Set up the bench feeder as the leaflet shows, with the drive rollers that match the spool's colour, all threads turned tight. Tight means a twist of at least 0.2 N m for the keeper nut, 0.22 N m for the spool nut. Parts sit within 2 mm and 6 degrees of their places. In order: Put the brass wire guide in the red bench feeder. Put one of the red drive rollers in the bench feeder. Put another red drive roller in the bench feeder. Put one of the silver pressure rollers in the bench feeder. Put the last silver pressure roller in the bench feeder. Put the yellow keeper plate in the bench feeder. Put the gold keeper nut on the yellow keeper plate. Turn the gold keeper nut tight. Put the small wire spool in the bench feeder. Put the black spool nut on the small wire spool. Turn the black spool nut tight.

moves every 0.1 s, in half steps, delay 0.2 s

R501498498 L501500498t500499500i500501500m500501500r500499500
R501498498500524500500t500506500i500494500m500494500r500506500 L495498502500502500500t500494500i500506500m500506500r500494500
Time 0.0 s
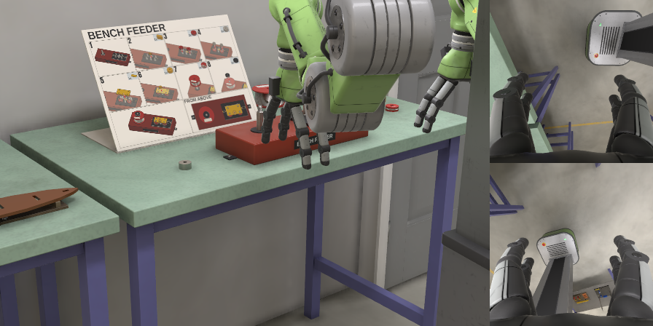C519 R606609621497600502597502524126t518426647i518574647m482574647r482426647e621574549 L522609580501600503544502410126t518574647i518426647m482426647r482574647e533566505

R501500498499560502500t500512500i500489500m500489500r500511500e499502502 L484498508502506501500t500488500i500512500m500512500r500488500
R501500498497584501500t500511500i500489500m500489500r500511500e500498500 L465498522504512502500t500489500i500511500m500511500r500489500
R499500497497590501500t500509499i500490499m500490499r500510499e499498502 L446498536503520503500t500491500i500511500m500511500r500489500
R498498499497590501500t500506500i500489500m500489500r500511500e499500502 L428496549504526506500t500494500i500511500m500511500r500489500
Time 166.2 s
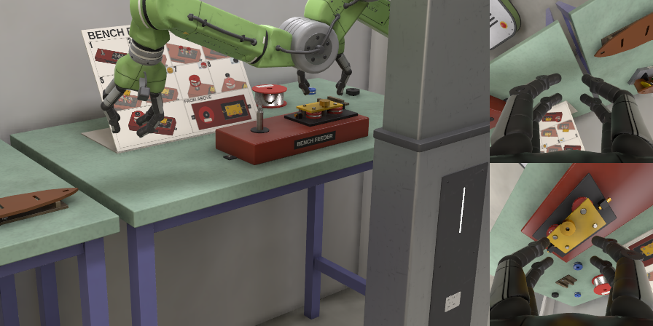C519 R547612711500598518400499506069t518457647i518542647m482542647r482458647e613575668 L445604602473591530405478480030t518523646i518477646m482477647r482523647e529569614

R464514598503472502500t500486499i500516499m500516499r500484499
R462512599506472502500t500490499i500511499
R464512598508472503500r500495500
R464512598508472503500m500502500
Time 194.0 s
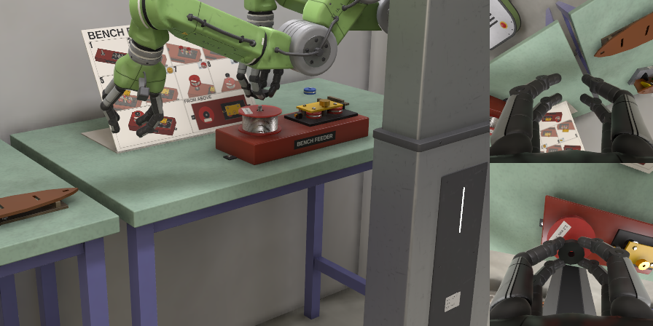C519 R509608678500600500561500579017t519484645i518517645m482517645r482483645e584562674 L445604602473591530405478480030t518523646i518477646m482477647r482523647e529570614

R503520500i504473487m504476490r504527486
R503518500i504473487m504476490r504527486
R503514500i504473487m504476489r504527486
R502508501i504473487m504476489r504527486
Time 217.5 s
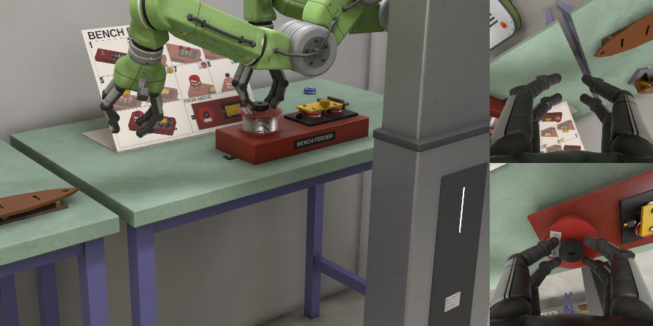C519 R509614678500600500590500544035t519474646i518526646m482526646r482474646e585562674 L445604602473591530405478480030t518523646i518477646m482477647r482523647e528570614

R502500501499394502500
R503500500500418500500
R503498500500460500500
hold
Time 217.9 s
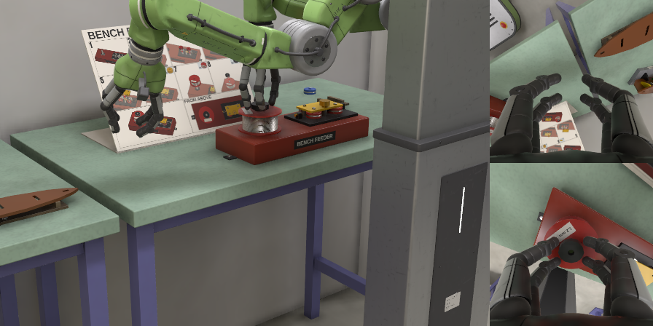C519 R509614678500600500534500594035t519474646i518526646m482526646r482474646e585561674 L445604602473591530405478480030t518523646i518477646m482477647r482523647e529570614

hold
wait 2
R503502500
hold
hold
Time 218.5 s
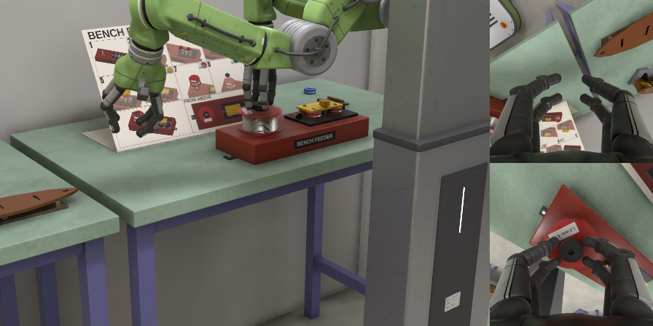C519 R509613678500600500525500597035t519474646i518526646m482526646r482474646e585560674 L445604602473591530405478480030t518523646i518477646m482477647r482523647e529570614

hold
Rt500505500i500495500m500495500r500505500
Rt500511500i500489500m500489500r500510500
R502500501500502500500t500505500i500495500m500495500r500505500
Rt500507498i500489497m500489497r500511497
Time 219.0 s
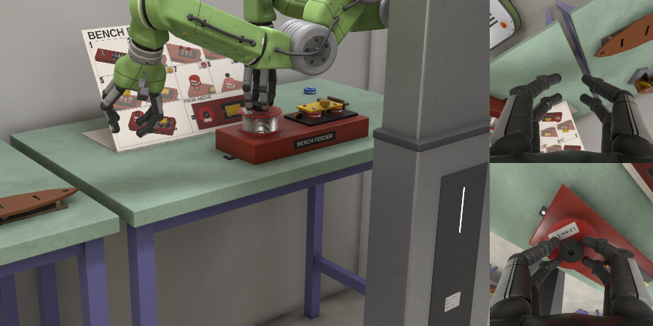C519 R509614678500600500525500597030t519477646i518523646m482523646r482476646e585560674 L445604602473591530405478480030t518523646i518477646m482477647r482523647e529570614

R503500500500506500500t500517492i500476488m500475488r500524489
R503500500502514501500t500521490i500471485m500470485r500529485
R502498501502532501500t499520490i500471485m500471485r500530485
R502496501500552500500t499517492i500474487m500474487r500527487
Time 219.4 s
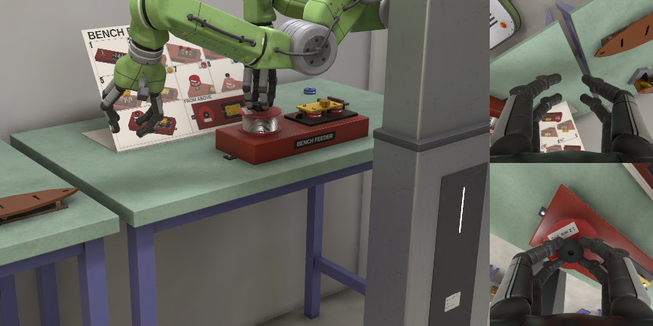C519 R509614678500600500529500596019t519482645i518517645m482518645r482482645e585561674 L445604602473591530405478480030t518523646i518477646m482477647r482523647e529570614

R502496501500578500500i500474488
R502496501500600500500t499520491i500470485m500470485r500531485
R502498501502610501500t499518491i500472486m500472486r500529486
R500498500502612501500t499521490i500469483m500468483r500533483
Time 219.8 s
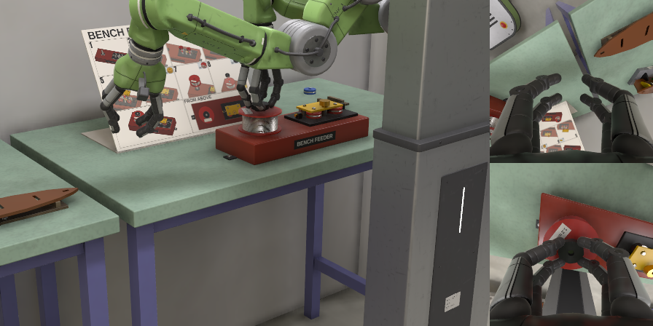C519 R509614678501600500568500573018t519483645i518517645m482517645r482482645e585563674 L445604602473591530405478480030t518523646i518477646m482477647r482523647e529570614

R500496500500612500500t499524488i500465480m500465480r500536480
R502496501500612500500t499525487i500463478m500463478r500538478
R502496501500612500500
R502496501502612501500
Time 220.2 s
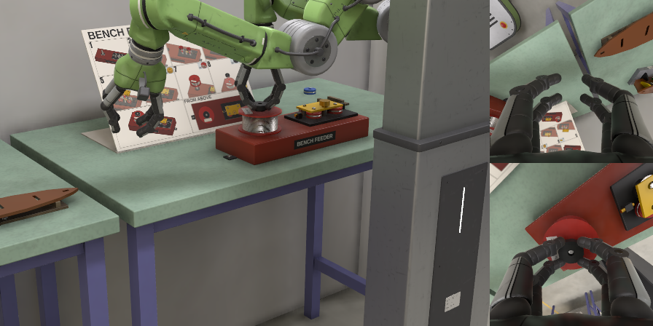C519 R509614678500600499600500499017t519484645i518517645m482517645r482482645e584567674 L445604602473591530405478480030t518523646i518477646m482477647r482523647e529570614

R502496501501612498500
R502496501501612498500
R502496501500612500500
R502496501502612501500e499506502
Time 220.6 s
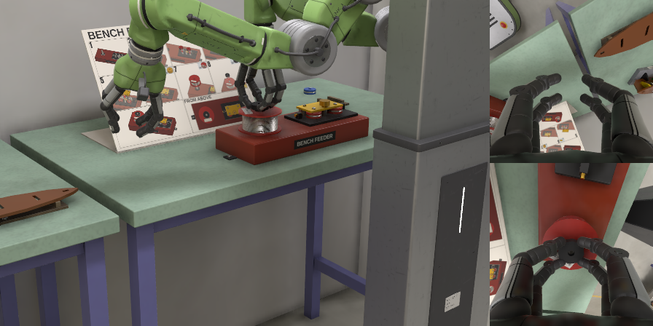C519 R509614678501600500567499426016t520484645i518517645m482517645r482483645e583572674 L445604602473591530405478480030t518523646i518477646m482477647r482523647e529570614

R502496501500612500500e500494500 Le498506499
R502496501500612500500
R502496501500612500500e499500502
R502496501500612500500
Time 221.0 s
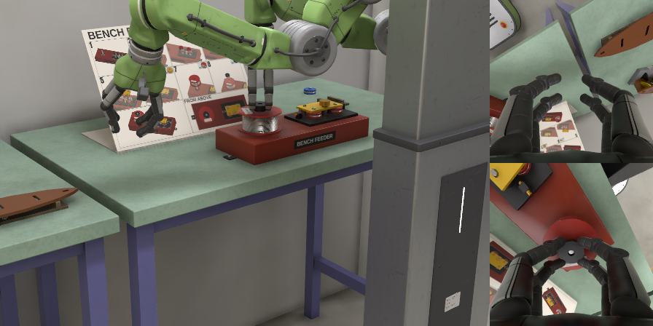C519 R509614678500600500490500400016t520485644i518517645m482517645r482483645e583574674 L445604602472591530405478480030t518523646i518477646m482477647r482523647e528570614

R502496501500612500500e496498499
R502496501500612500500e498496499
R502496501500612500500
R502496501500608500500
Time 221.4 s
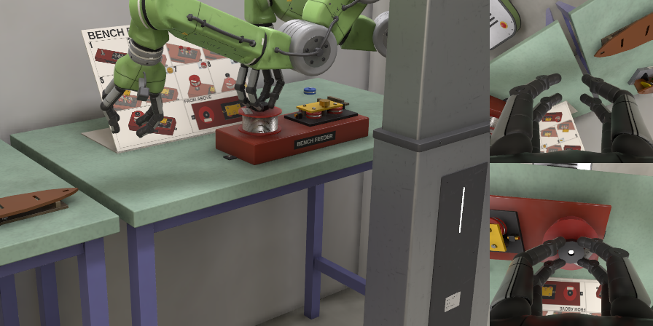C519 R509614678500600500420500440016t520484645i518517645m482517645r482483645e582575674 L445604602473591530405478480030t518523646i518477646m482477647r482523647e529570614

R502496501500584500500
R502496501500556500500
R502496501500534500500
R502496501500522500500
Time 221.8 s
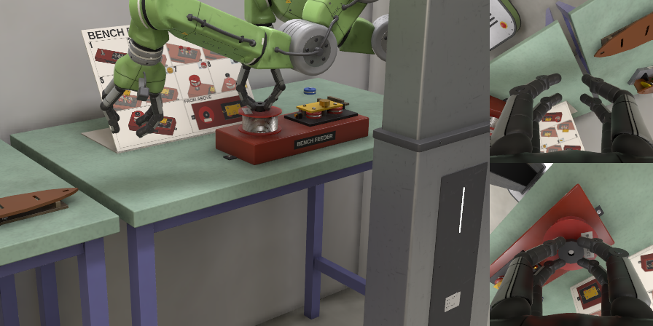C519 R509614678500600500400500504016t520484645i518516645m482516645r482483645e582576674 L445604602473591530405478480030t518523646i518477646m482477647r482523647e529570614

hold
Re511472498
Ri501464479m501464478r501537478e511472498
Re511472498
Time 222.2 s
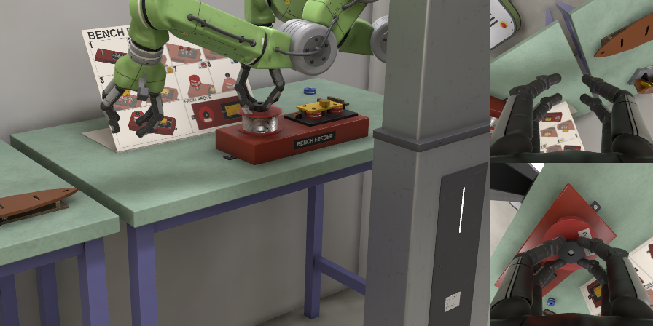C519 R509614678500600500401500516016t520484645i518516645m482516645r482483645e581577674 L445604602473591530405478480030t518523646i518477646m482477647r482523647e529570614

hold
Ri501464479m501464478r501537478
R502496501500504500500i501464479m501464478r501537478
R502496501500514500500i501464479m501464478r501537478
R502496501499526502500i501464479m501464478r501537478e501496498
R503496500499534502500i501464479m501464478r501537478
R503496500500536500500i501465479m501464478r501537478
R502496501500526500500i502464479m502464478r502537478
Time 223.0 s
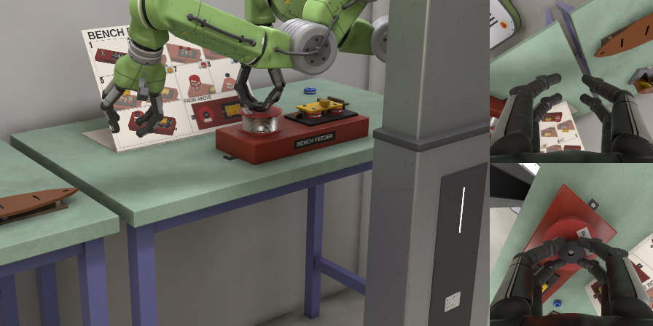C519 R509614678500600500404500527016t520484645i518516645m482516645r482483645e581577674 L445604602473591530405478480030t518523646i518477646m482477647r482523647e529570614

Ri502465479m502464478r502536478
Ri502465479m502464479r502537478
Ri502465479m502464479r502537478
Rt499518491i501472485m501471485r501529485
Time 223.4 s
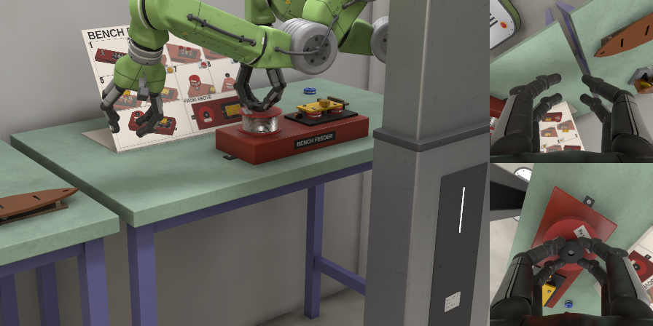C519 R509614678500600500408500538016t520484645i518516645m482516645r482483645e581577674 L445604602473591530405478480030t518523646i518477646m482477647r482523647e529570614

Rt499506497i501490496m501489496r501511496
Rt500499500i500501500m500501500r500499500
Ri500501500
Rt500500499i500502500m500501500r500499500
Rt500500499i500502500m500501500r500499500
Rt500495500i500506500m500506500r500495500
Rt499490501i500511501m500511501r500490501
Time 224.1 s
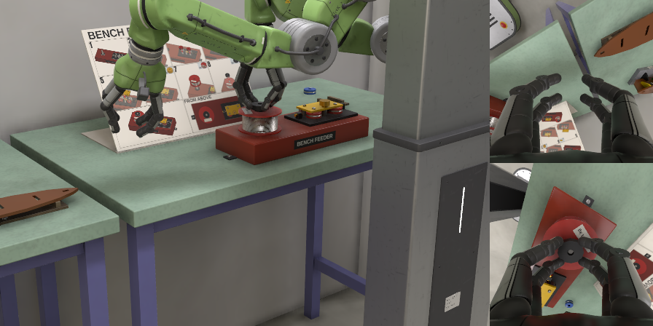C519 R508614678500600500408500540022t520480645i518518645m482519645r482480645e581577674 L445604602473591530405478480030t518523646i518477646m482477647r482523647e529570614

Rt498489502i500511501r500489501
Rt499494501i500506501m500506501r500493501
R504498498t500499500r500498500
R503488500t500501500
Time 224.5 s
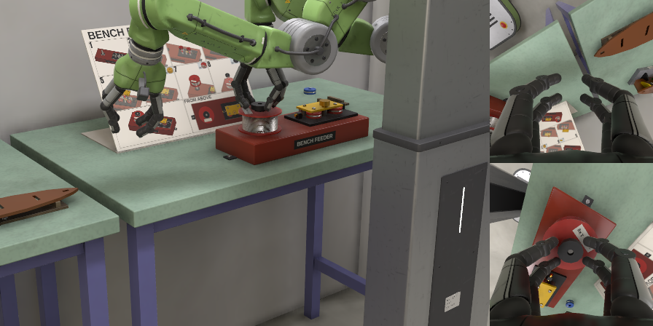C519 R508614678500600500408500540041t519471646i518528646m482528646r482472646e581577674 L445604602473591530405478480030t518523646i518477646m482477647r482523647e529570614

R503476502
R506464509502496501500
R508460519503490502500
R514468538505480504500
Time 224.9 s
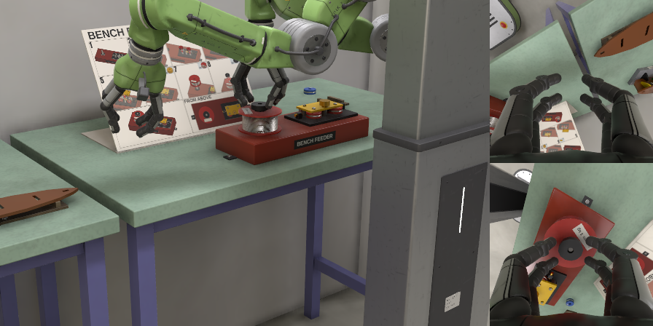C519 R509612678500600500409500540044t519470646i518530647m482530647r482470646e581576674 L445604602473591530405478480030t518523646i518477646m482477647r482523647e529570614

R518480556508472506500
R520486563510468507500
R520488566510466507500
R520488566511466506500
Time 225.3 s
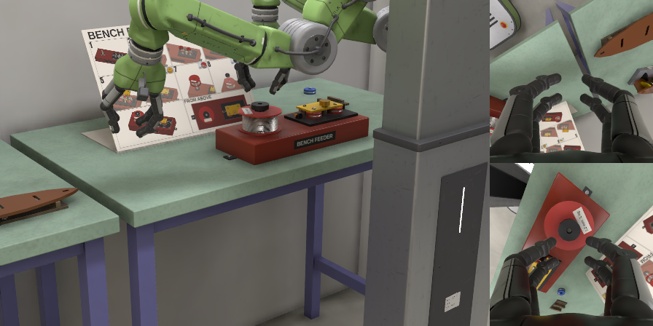C519 R511605686497600503404496528044t519470646i518530647m482530647r482470646e583572675 L445604602473591530405478480030t518523646i518477646m482477647r482523647e529570614

R519486564512466504500
R519486564512468504500
R520488566512468504500
R520488566514466505500
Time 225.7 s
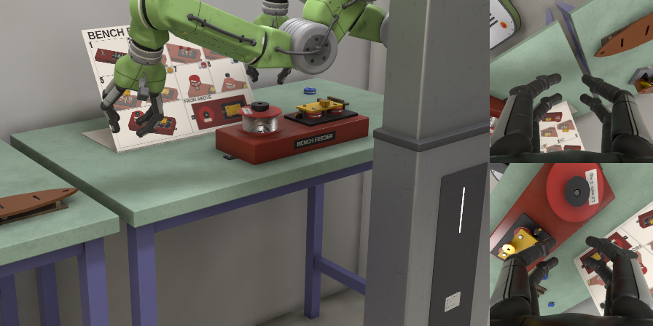C519 R514602700490599508400490502044t519470646i518530647m482530647r482470646e588572677 L445604602473591530405478480030t518523646i518477646m482477647r482523647e529570614

R519486564514466505500
R520488566515468504500
R520488566516468502500
R519488564516468502500
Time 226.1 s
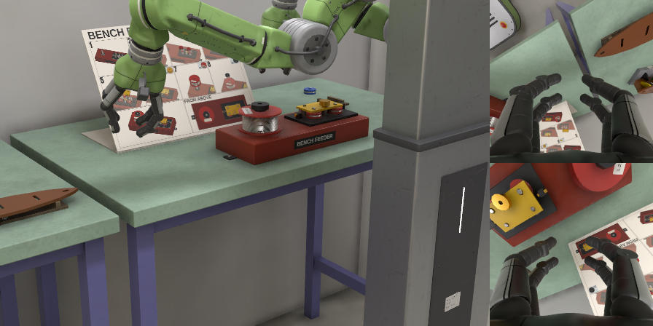C519 R518600714484598514404487476044t519470646i518530647m482530647r482470646e591572678 L445604602473591530405478480030t518523646i518477646m482477647r482523647e529570614

R519486562516470502500
R518488556514474501500
R515490546512478501500
R512492534509482502500
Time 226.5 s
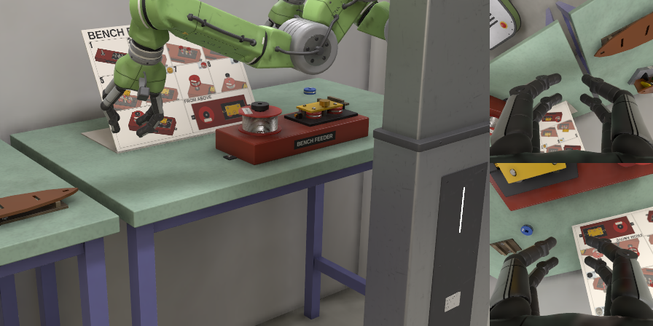C519 R521597729478596520412490453044t519470646i518530647m482530647r482470646e593573680 L445604602473591530405478480030t518523646i518477646m482477647r482523647e529570614

R509494524507488500500
hold
hold
R501500498
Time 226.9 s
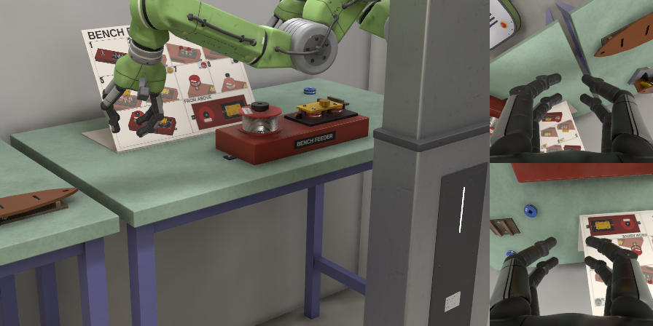C519 R524596737475594523420493441044t519470646i518530647m482530647r482470646e593573681 L445604602473591530405478480030t518523646i518477646m482477647r482523647e529570614

hold
hold
hold
hold
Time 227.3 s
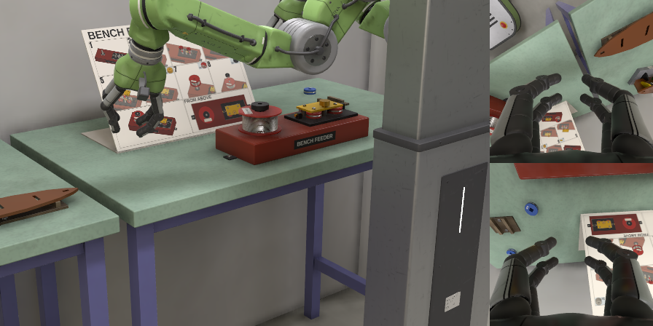C519 R524596737475594523420493440044t519470646i518530647m482530647r482470646e593573681 L445604602473591530405478480030t518523646i518477646m482477647r482523647e529570614

hold
hold
hold
hold
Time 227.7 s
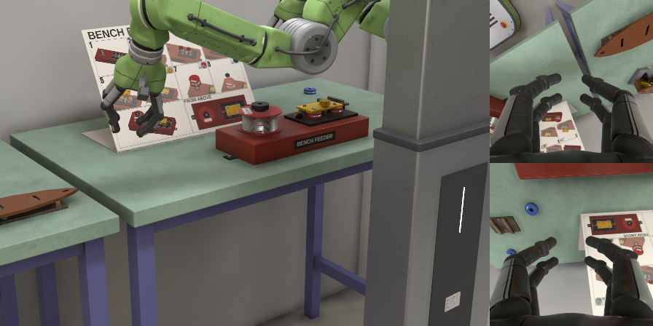C519 R524596737475594523420493441044t519470646i518530647m482530647r482470646e593573681 L445604602473591530405478480030t518523646i518477646m482477647r482523647e529570614

hold
hold
hold
hold
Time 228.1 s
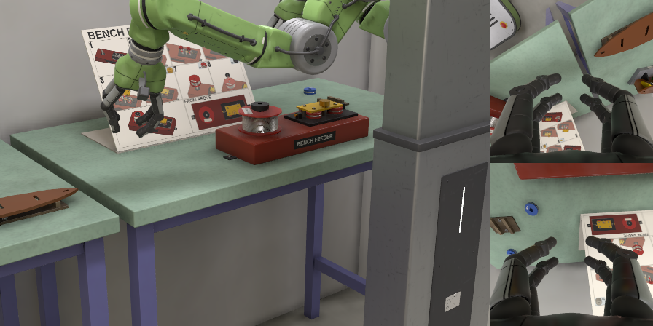C519 R524596737475594523420493441044t519470646i518530647m482530647r482470646e593573681 L445604602473591530405478480030t518523646i518477646m482477647r482523647e529570614

done
